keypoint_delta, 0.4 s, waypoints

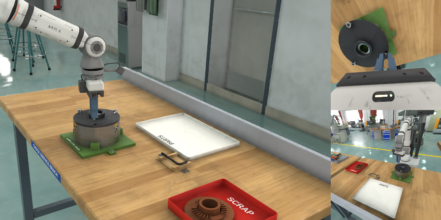R -216 444 1142, 0 100 0, 34 0 -94, 12. Camera 580, 1 35 94, 100 -4 0

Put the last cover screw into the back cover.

R502511501504501487496500509
